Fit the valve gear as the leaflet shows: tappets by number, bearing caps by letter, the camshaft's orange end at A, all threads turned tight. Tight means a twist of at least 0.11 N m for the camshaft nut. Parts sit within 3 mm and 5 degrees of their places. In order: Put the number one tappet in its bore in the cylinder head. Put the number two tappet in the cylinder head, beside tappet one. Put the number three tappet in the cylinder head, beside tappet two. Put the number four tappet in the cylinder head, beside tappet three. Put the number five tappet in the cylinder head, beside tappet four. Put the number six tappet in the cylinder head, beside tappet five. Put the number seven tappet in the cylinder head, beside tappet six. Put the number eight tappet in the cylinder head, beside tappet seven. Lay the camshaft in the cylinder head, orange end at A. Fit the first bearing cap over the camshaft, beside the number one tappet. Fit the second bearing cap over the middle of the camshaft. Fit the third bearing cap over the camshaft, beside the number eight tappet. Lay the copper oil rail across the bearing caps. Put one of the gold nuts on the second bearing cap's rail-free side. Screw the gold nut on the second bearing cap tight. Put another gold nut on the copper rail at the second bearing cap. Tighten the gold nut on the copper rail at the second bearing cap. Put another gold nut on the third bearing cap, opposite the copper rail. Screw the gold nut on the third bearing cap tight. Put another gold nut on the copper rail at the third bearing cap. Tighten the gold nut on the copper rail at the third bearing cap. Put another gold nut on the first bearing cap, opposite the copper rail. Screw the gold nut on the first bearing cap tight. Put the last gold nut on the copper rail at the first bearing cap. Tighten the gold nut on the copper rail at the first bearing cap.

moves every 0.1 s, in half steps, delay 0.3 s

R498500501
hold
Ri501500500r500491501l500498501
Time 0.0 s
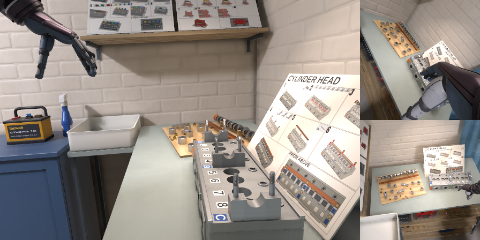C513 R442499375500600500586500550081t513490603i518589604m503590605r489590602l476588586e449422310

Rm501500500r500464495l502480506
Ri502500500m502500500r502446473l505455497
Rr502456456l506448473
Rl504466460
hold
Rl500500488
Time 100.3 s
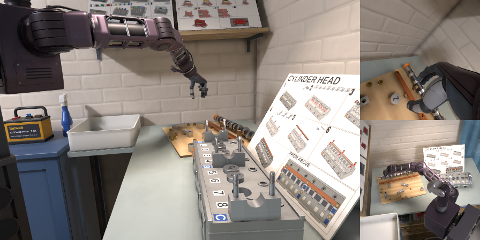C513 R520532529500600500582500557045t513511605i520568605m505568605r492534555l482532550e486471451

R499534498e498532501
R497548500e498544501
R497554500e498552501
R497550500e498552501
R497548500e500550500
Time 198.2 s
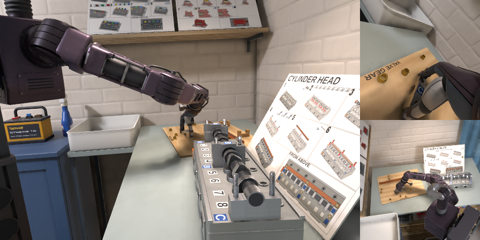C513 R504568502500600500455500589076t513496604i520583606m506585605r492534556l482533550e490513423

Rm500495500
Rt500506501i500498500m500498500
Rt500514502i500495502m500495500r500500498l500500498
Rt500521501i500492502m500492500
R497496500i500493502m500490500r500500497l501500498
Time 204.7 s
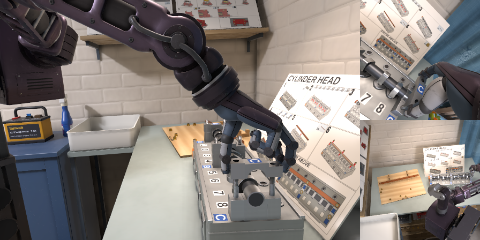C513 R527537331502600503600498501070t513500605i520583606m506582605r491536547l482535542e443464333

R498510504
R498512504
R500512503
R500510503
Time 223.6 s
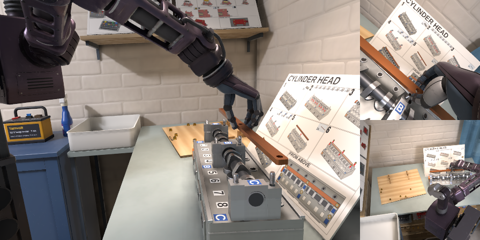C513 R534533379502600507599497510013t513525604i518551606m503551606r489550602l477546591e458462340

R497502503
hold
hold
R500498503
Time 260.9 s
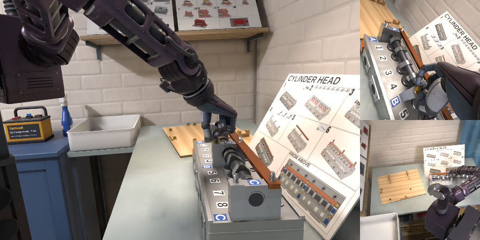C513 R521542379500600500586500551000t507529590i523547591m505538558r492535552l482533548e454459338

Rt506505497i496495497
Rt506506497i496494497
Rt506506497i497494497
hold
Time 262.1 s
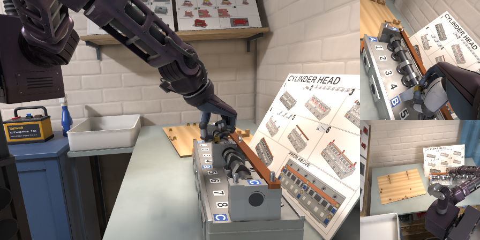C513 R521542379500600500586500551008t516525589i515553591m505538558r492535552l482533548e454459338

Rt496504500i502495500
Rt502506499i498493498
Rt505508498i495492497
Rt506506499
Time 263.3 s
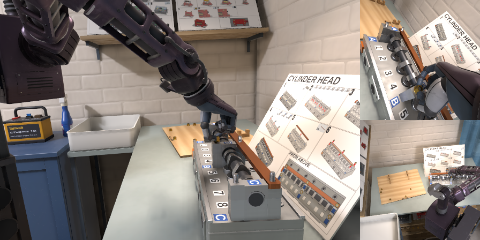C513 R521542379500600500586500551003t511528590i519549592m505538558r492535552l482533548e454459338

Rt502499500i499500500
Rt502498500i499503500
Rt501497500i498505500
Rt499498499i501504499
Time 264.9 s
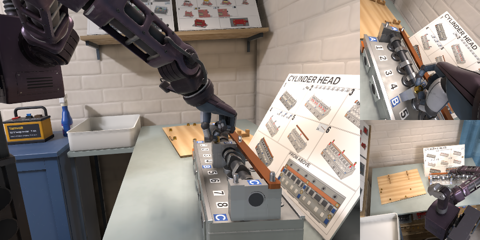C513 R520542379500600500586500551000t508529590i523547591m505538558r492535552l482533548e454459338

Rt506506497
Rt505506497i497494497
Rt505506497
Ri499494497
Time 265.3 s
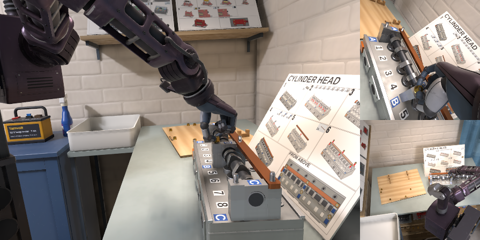C513 R521542379500600500586500551003t512528590i519549592m505538558r492535552l482533548e454459338

Rt501499499i499502499
Rt500497499i499505499
Rt499497500i500505500
Rt496498500i504503500
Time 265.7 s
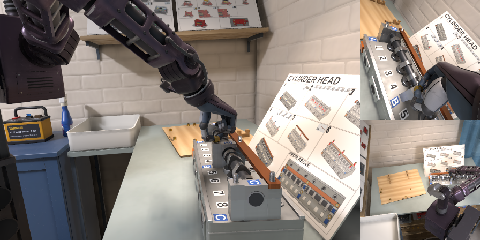C513 R521542379500600500586500551003t516527590i515549592m505538558r492535552l482533548e454459338

Rt492500500i508499500
Rt490502500i509497500
Ri506496500
Rt498504500i501495499
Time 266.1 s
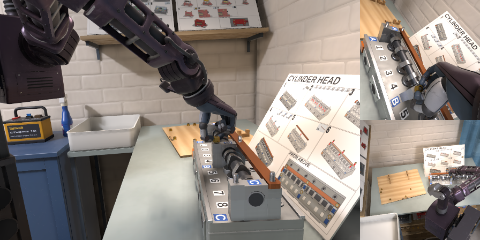C513 R520542379500600500586500551009t514525590i517554591m505538558r492535552l482533548e454459338

Rt503507499i497492498
Rt505509498i495491497
Rt505506499i496494498
Rt505505498
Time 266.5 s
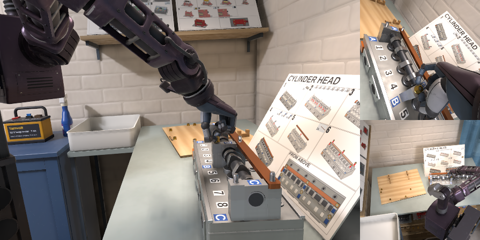C513 R521542379500600500586500551003t506528590i524549591m505538558r492535552l482533548e454459338

Rt506505497
Rt506505497i496495497
Rt507505497i496496497
Ri496495497
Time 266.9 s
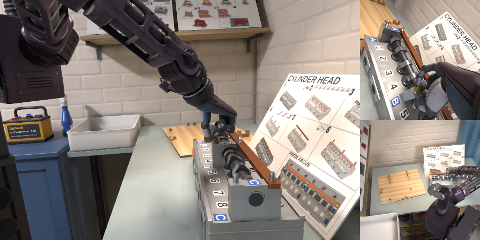C513 R520542379500600500586500551001t508529590i522547592m505538558r492535552l482533548e454459338

Rt506506497i497495497
hold
Rt504506497
Rt501499499i499501499
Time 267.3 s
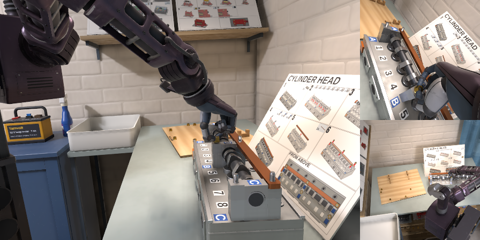C513 R521542379500600500586500551003t513528590i518549592m505538558r492535552l482533548e454459338

Rt501498499i499504499
Rt500497500i499505500
Rt498498500i502503500
Rt493499500i506501500
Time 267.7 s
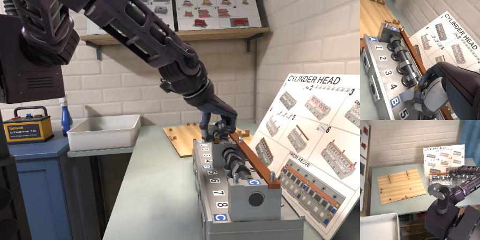C513 R521542379500600500586500551004t516527590i515550591m505538558r492535552l482533548e454459338

R500500503t490501500i509498500
Rt491502500i508497500
Rt496503500i503495500
Rt501506499i498493498
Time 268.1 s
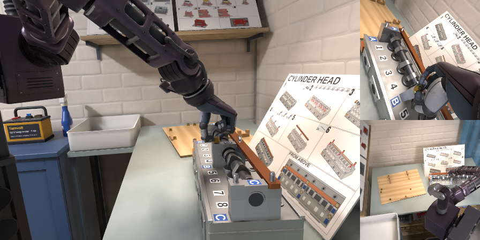C513 R521542379500600500586500551008t512525590i519554591m505538558r492535552l482533548e454459338

Rt505508498i495491497
Rt506506499
hold
Rt506505498
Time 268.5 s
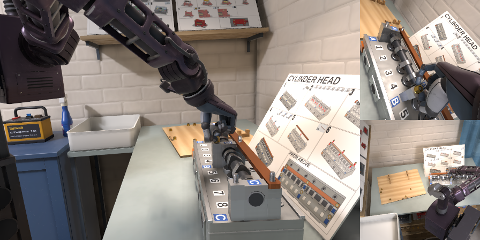C513 R521542379500600500586500551001t506529589i523547591m505538558r492535552l482533548e454459338

Rt506505498i496495497
Rt507505497
Rt507505497i496495497
Ri496495497
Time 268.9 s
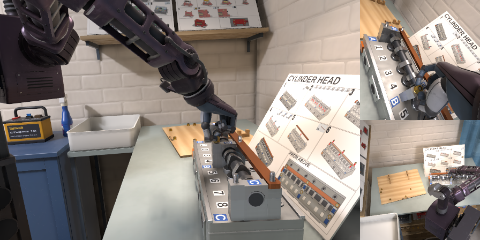C513 R521542379500600500586500551001t508529590i522547591m505538558r492535552l482533548e454459338

Rt506506497
hold
Rt502499500i499500500
Rt501498500i499503500
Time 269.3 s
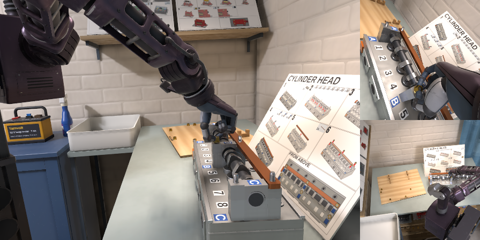C513 R521542379500600500586500551003t513528590i517549592m505538558r492535552l482533548e454459338

Rt501497499i499505499
Rt500498499i501504499
Rt495499500i504502500
Rt491500500i508498500
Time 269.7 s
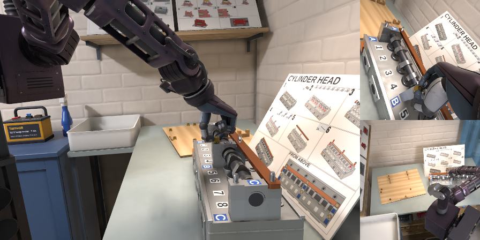C513 R521542379500600500586500551006t515526590i515551592m505538558r492535552l482533548e454459338

Rt490502500i509496500
Ri505496500
Rt499505500i500494499
Rt504507499i496492498
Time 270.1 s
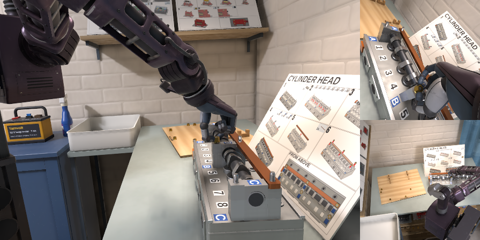C513 R521542379500600500586500551008t510525589i521553591m505538558r492535552l482533548e454459338

Rt506509498i495492497
Rt506505499
hold
Rt506505498
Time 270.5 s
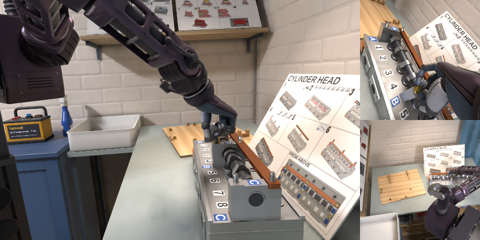C513 R521542379500600500586500551000t507529590i523547591m505538558r492535552l482533548e454459338

Rt506505497i496495496
Rt507505497i496495497
Ri496495497
Rt506506497i497494497
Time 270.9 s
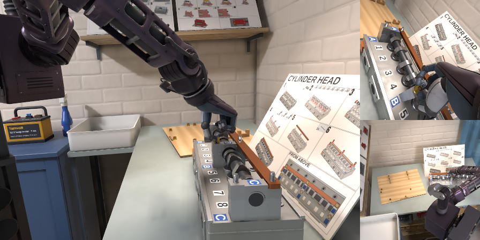C513 R521542379500600500586500551001t508529590i522547592m505538558r492535552l482533548e454459338

Rt505506497
hold
Rt501499499i499502499
Rt501497499i500505499
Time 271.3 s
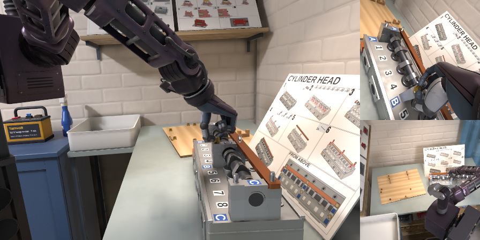C513 R521542379500600500586500551003t514528590i516549592m505538558r492535552l482533548e454459338

Rt500497500
Rt497498500i503503500
Rt493500500i507500500
Rt490501500i509497500
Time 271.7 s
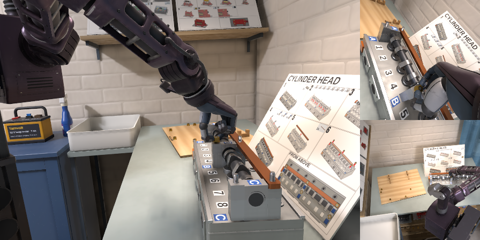C513 R521542379500600500586500551007t516526589i515552591m505538558r492535552l482533548e454459338

Rt492502500i507496500
Rt496504500i502495500
Rt502507499i497493498
Rt505508498i495492497
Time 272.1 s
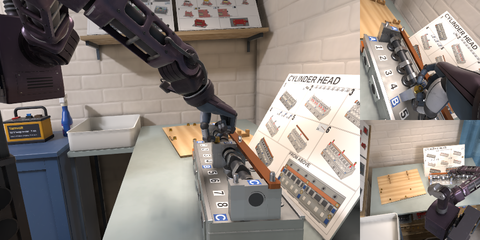C513 R521542379500600500586500551007t508526590i523552591m505538558r492535552l482533548e454459338

Rt506506499
hold
Rt506504498
Rt506504497i496495497
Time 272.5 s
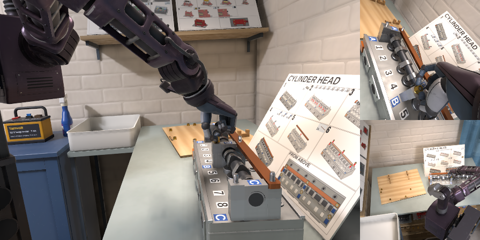C513 R521542379500600500586500551000t507530590i522547591m505538558r492535552l482533548e454459338

Rt507504497
Rt507505497i496495497
Ri496495497
Rt506506497
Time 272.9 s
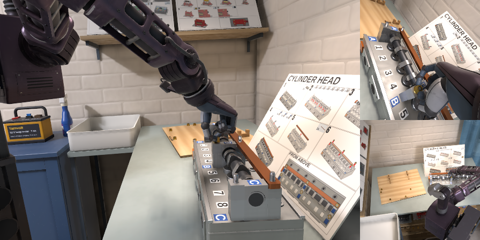C513 R521542379500600500586500551002t509528590i521548591m505538558r492535552l482533548e454459338

hold
Rt502499500i499500500
Rt501498500i500503500
Rt501497500i500505500
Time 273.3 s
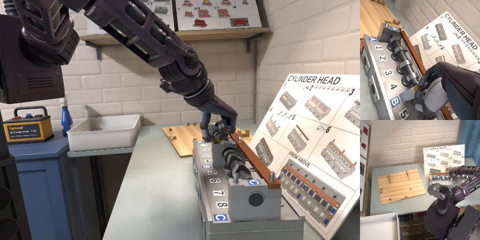C513 R521542379500600500586500551003t515528590i515549592m505538558r492535552l482533548e454459338

Rt498498500i501504500
Rt494499500i505501500
Rt490501500i508498500
Rt490502500i508496500
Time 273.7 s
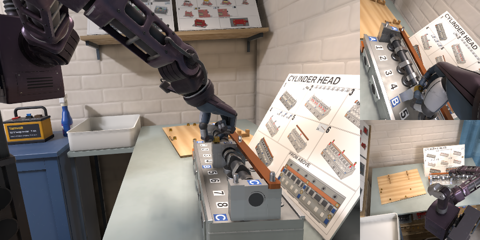C513 R521542379500600500586500551007t516525590i515553592m505538558r492535552l482533548e454459338

Rt495503499i505496499
Rt501505499i500494498
Rt505508498i496492497
Rt505508499i495492498
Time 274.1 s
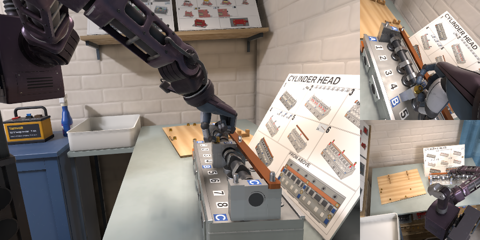C513 R521542379500600500586500551006t506526590i524551592m505538558r492535552l482533548e454459338

Rt505505499i496495498
hold
Rt507505498
Rt507505497i497495497
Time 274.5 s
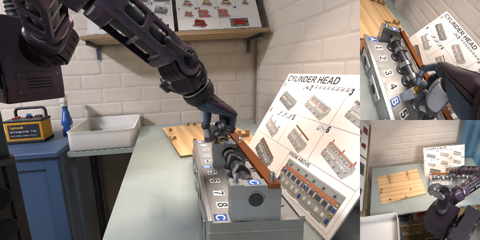C513 R521542379500600500586500551000t507530590i522547591m505538558r492535552l482533548e454459338

Rt507505497i496495497
Rt507506497
Ri497495497
Rt505506497
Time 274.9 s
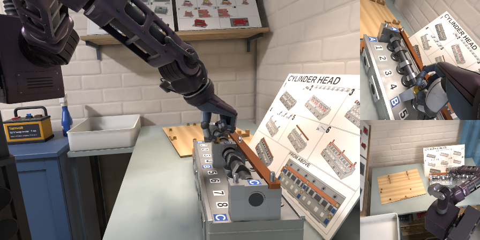C513 R521542379500600500586500551002t510528590i520548592m505538558r492535552l482533548e454459338

hold
Rt502498499i499502499
Rt501497499i499505499
Rt500497500
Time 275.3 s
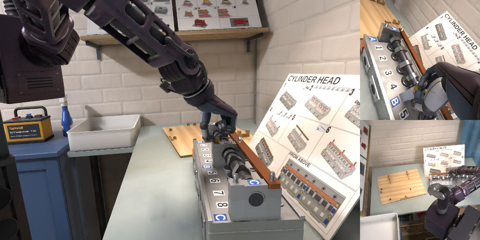C513 R521542379500600500586500551003t515528590i516549592m505538558r492535552l482533548e454459338

R498500504t495498500i503503500
Rt491500500i507499500
Rt489501500i509497500
Rt493503500i506496500
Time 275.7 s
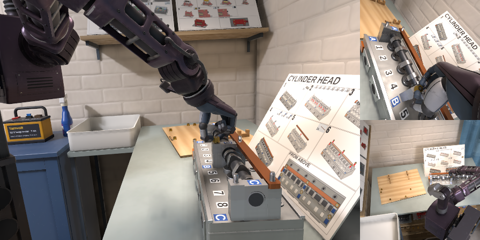C513 R521542379500600500586500551008t516525589i515554591m505538558r492535552l482533548e454459338

Rt498504500i501495500
Rt503507499i497492499
Rt506508498i496491497
Rt506506499i497494498
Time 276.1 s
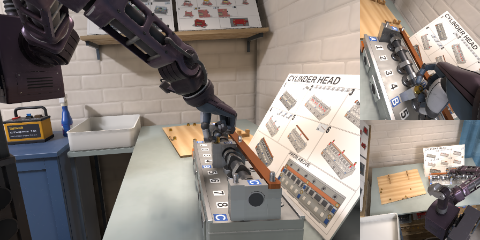C513 R521542379500600500586500551005t505526590i524551591m505538558r492535552l482533548e454459338

hold
Rt506505498i496496497
Rt507504498
Rt507504497i495495496
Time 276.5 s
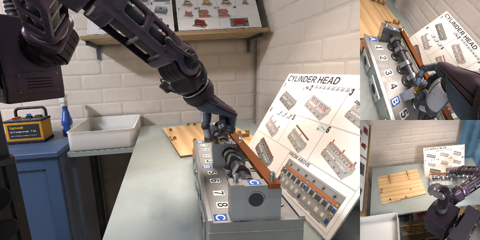C513 R521542379500600500586500551000t507530590i523546591m505538558r492535552l482533548e454459338

Rt507505497
Rt506506497i496495497
Rt505506497
hold
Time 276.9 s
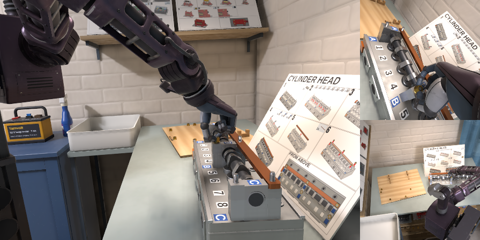C513 R521542379500600500586500551003t511528590i519548592m505538558r492535552l482533548e454459338

Rt501499500i499501500
Rt501498499i499504499
Rt501497499i500505499
Rt498498500i502503500
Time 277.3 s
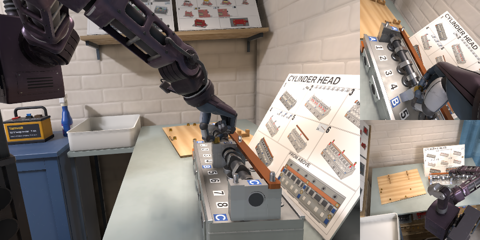C513 R521542379500600500586500551003t515528590i515549592m505538558r492535552l482533548e454459338

R500500503t494499500i506501500
Rt490501500i509498500
Rt491502500i508497500
Rt495503500i503495500
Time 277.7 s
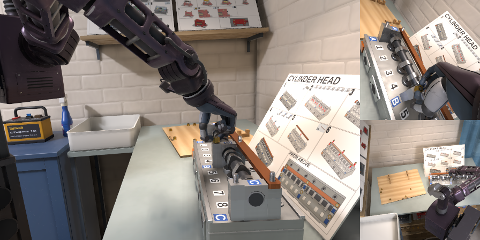C513 R520542379500600500586500551008t515525589i516554591m505538558r492535552l482533548e454459338

Rt501506500i498493499
Rt505508498i495491497
Rt507506499
hold
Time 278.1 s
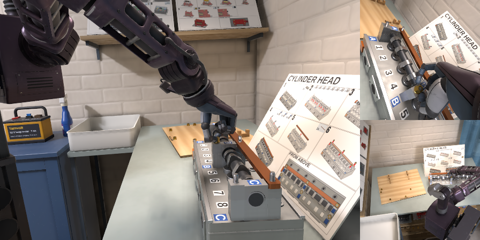C513 R521542379500600500586500551004t505527590i524550591m505538558r492535552l482533548e454459338

Rt506505498i497495497
Rt506505498i496495497
Rt506505497
Rt507505497i496495497
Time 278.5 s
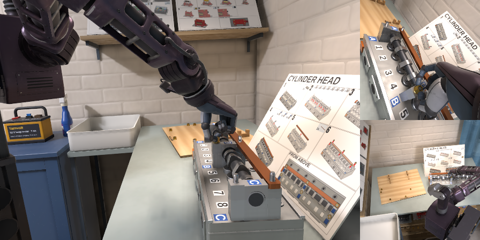C513 R521542379500600500586500551001t508529590i522547592m505538558r492535552l482533548e454459338

Ri497494497
Rt506506497i497494497
hold
Rt502500499i498500499
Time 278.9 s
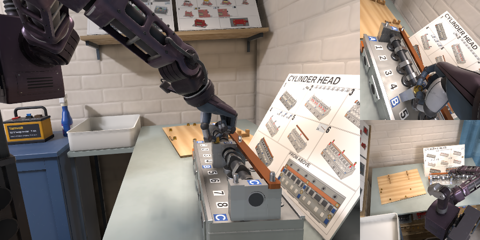C513 R521542379500600500586500551003t512528590i519549592m505538558r492535552l482533548e454459338

Rt501498499i499503499
Rt501497499i499505499
Rt500498500i501504500
Rt496499500i505502500
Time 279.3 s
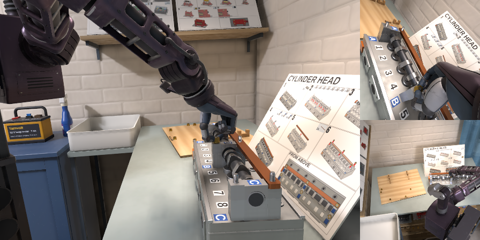C513 R521542379500600500586500551004t515527590i515550592m505538558r492535552l482533548e454459338

Rt491500500i508499500
Rt490502500i509496500
Rt493503500i505496500
Rt499505500i500494499
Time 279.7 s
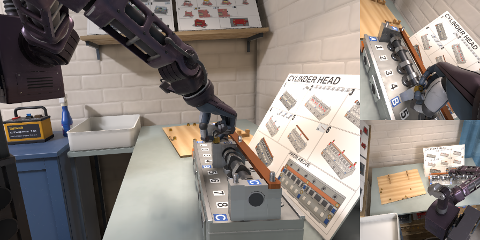C513 R521542379500600500586500551008t514525590i518554591m505538558r492535552l482533548e454459338

Rt504507499i496492498
Rt506508498i495492497
Rt506505499
Rt506505498
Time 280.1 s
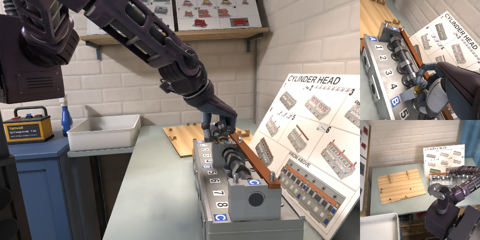C513 R521542379500600500586500551002t506529590i524548591m505538558r492535552l482533548e454459338

hold
Rt506505497i496495497
Rt507505497
Ri496495497
